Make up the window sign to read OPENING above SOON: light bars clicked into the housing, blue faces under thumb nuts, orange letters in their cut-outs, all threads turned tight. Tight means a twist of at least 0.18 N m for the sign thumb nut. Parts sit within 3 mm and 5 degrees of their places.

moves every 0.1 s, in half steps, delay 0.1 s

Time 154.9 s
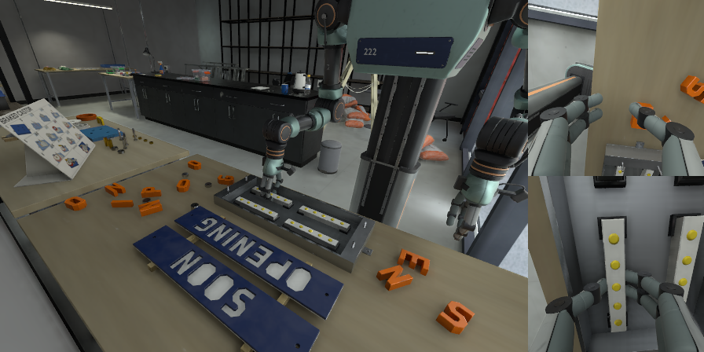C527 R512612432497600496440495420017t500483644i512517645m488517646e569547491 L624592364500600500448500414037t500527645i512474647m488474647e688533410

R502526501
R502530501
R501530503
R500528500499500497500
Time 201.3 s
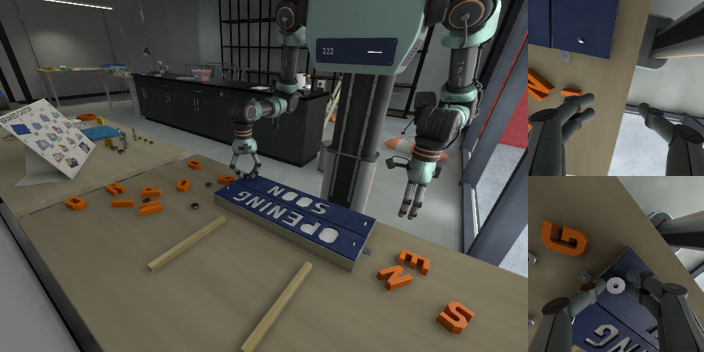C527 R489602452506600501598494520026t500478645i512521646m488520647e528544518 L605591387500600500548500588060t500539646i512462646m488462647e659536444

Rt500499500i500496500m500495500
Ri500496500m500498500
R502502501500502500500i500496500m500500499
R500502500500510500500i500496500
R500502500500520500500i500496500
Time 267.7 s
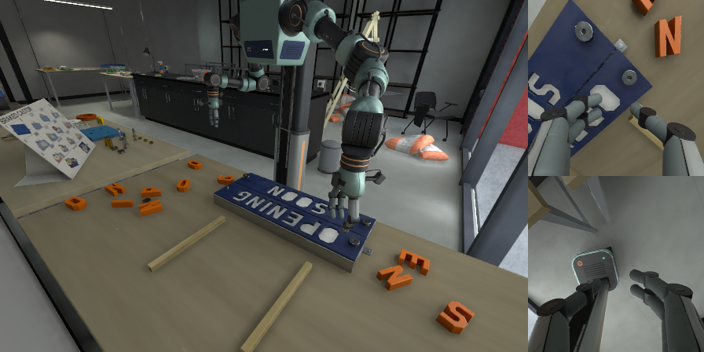C527 R436591583500600499463500593038t500472645i512527646m488527646e497539634 L547591365499600500506500400039t500528645i512473647m488472647e574504439

B544522455
B534517465
B521510478
hold
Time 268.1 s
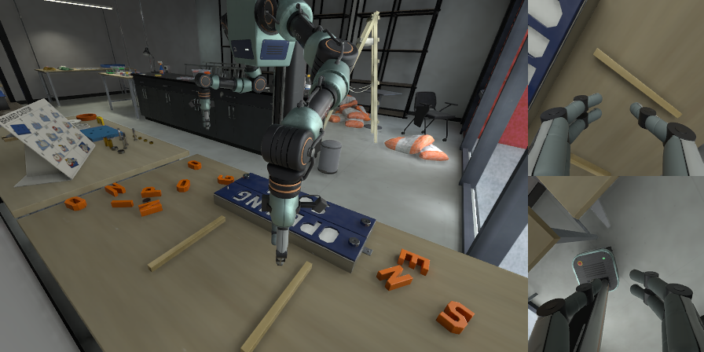C527 R427592575500600500475500597038t500472645i512527646m488527646e495538619 L509592344500600500493500400039t500528645i512473647m488472647e544503412

hold
hold
hold
hold
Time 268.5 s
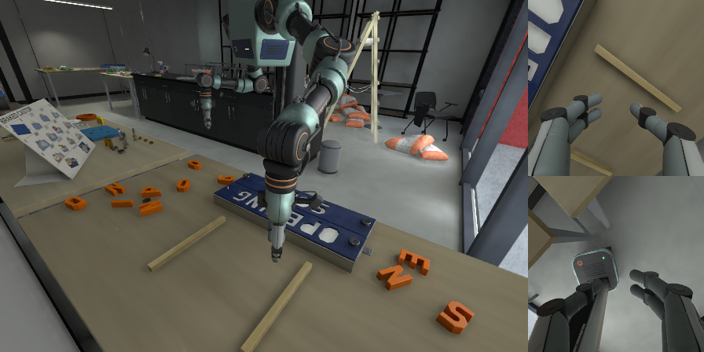C527 R429591578500600499475500597038t500472645i512527646m488527646e496538619 L511591347500600500493500400039t500528645i512473647m488472647e544503412

hold
hold
hold
hold
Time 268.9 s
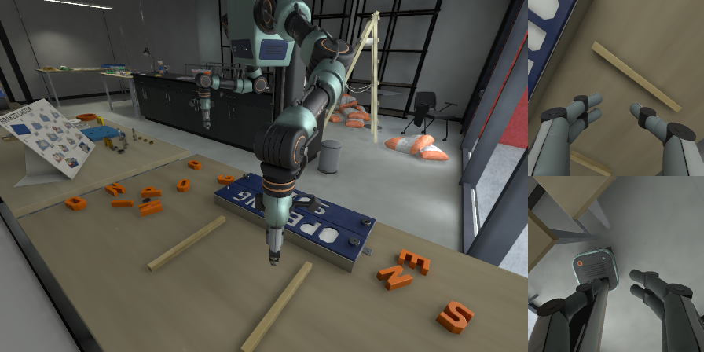C527 R427591576500600500475500597038t500472645i512527646m488527646e496539618 L509592345500600500493500400039t500528645i512473647m488472647e543504412

hold
L481496518500488500500t500502501i500498500m500499500
L452498535500474500500
L427498555503460499500
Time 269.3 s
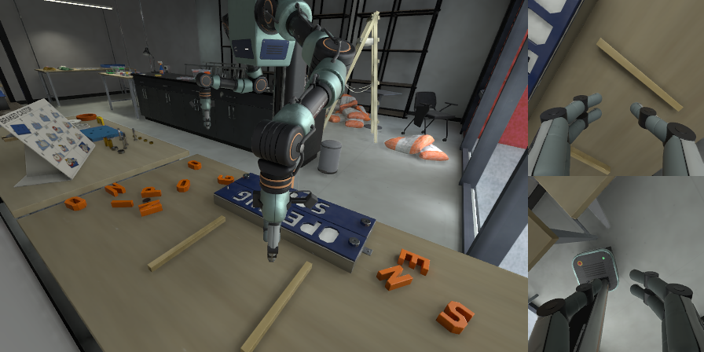C527 R428591577500600500475500597038t500472645i512527646m488527646e495539618 L507591348500600500499500400040t500529645i512472647m488472647e543504412

L407496570502452501500
L396496580502446501500
L401498580502444501500
L400498577502444501500
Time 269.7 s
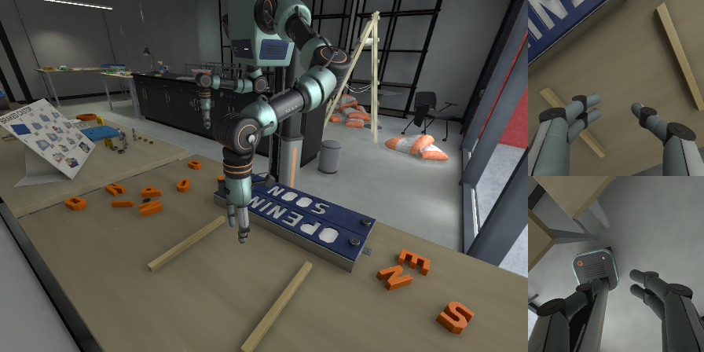C527 R428591577500600500475500597038t500472645i512527646m488527646e495539618 L487591363499600501534501406042t500530646i512471647m488472647e543508415

L398498576502444501500
L398498576502444501500
L397498578502444501500
L396496580502444501500
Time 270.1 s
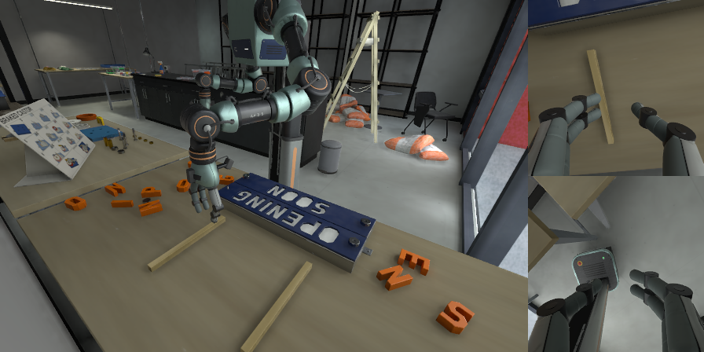C527 R428591576500600500475500597038t500472645i512527646m488527646e496539617 L465591379498600501570502428042t500530646i512471647m488472647e533522421

L400496577502444501500
L399498579501444503500
L402498579499444502500
L402498579500444500500
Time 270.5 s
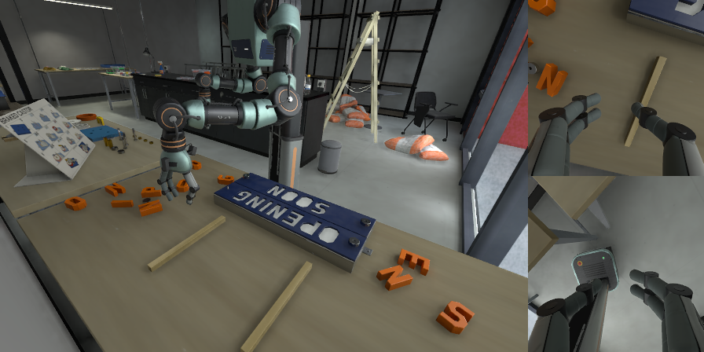C527 R427591577500600500475500597038t500472645i512527646m488527646e496539617 L442591396497600501593503463042t500530646i512471647m488472647e516534433

L400498577502446501500
L401500576501446503500
L401506576499444502500
L411524568499446502500
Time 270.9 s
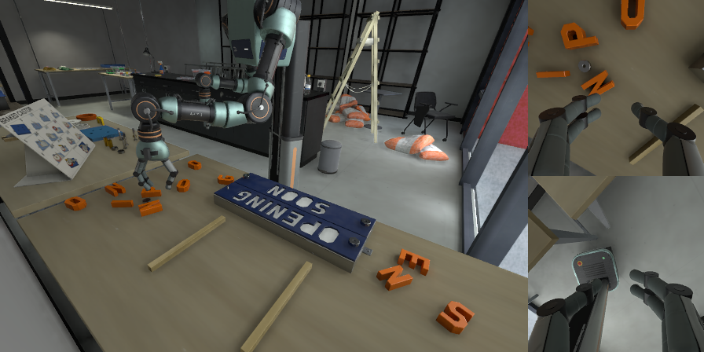C527 R427591577500600500475500597038t500472645i512527646m488527646e496539617 L420592413496600500600504503042t500530646i512471647m488472647e495539448

L423542561499450502500
L451546542499462502500
L477536520499478502500
L494520506501490503500
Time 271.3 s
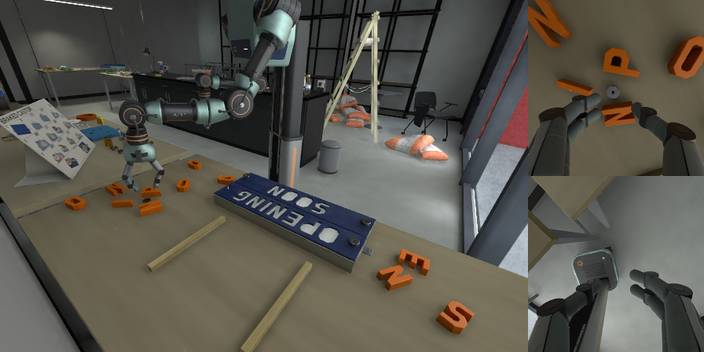C527 R427592577500600500475500597038t500472645i512527646m488527646e496539618 L405601424496600498593504536042t500530646i512471647m488472647e480537459

hold
L503498499
L502498501500500500500
L502498501
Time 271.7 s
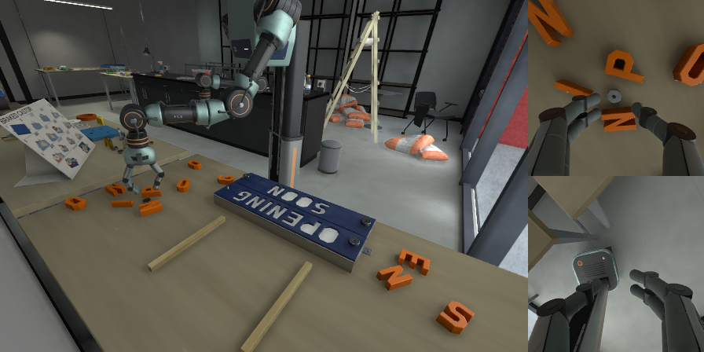C527 R428591577500600500475500597038t500472645i512527646m488527646e496539618 L405602424495600498592505538042t500530646i512471647m488472647e480537459

Lt500499500i500502500m500501500
L501506498500502500500t500495499i500505499m500504500
L498516496t500497500i500503500m500503500
L496526495500504500500t500494499i500505499m500504499
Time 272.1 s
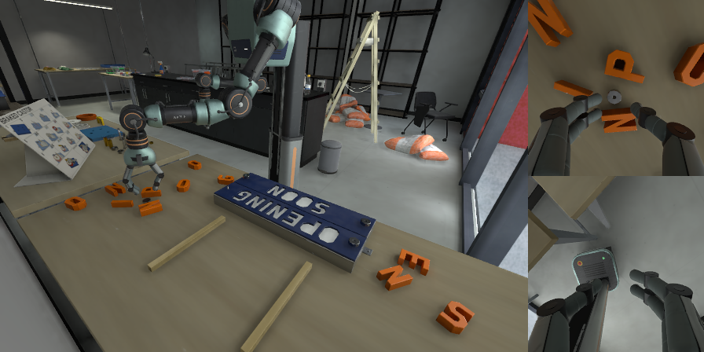C527 R427591577500600500475500597038t500472645i512527646m488527646e496539618 L405603424496600498593505537037t500528646i512474647m488474647e479537459

L495532497500504500500t500499500i500500499m500500499
L498534499t500501500i500499500m500499500
L500532500
L502524501
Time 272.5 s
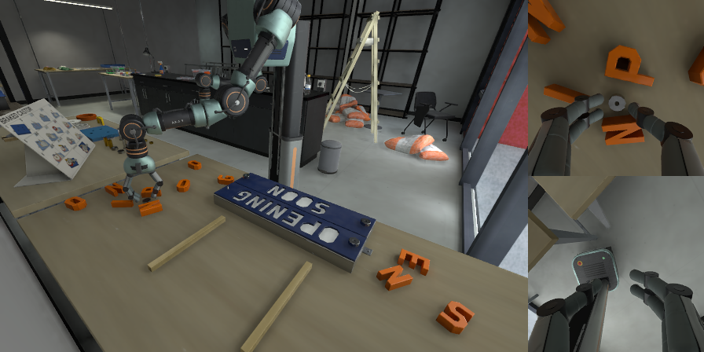C527 R427591577500600500475500597038t500472645i512527646m488527646e496539618 L404611423496600498593504535035t500526645i512474647m488474646e476535458

L502514501
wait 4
L503498499
hold
hold
hold
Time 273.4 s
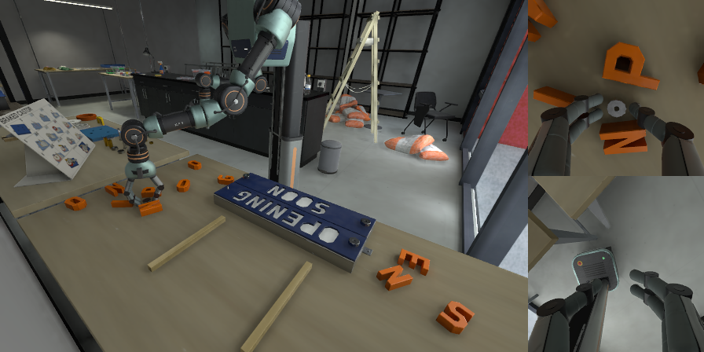C527 R427591577500600500475500597038t500472645i512527646m488527646e496539618 L404613423496600498593505535036t500527645i512474647m488474646e476534458

L503500499500502500500t500495500i500505500m500505500
hold
Lt500495500i500505500m500505500
Lt500495500i500505500m500505500
Lt500495500i500505500m500505500
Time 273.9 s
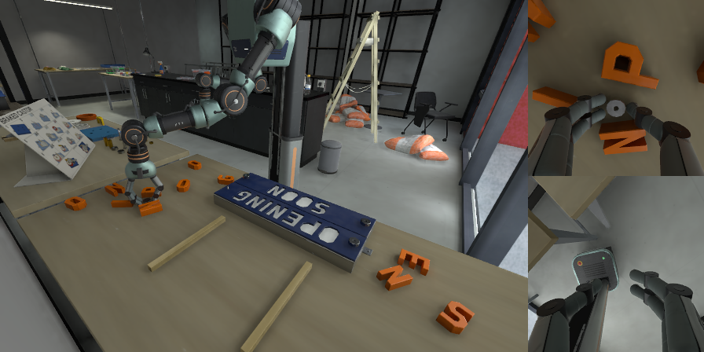C527 R427591577500600500475500597038t500472645i512527646m488527646e496539618 L404613423496600498594504535027t500522645i512479647m488479646e476534457

Lt500495500i500505500m500505500
L502500501499500502500t500498500i500506500m500505500
Lt500497499i500502499m500501499
Lt500492497i500505498m500505498
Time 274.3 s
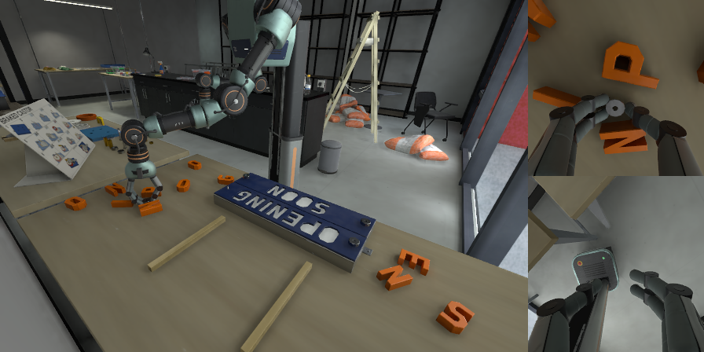C527 R427591577500600500475500597038t500472645i512527646m488527646e496539618 L404613423496600498594505535021t500520646i512482647m488482647e476534458

Lt500487495i500508496m500508497
Lt500486495i500510496m500509497
L500494500m500509497
L502472501
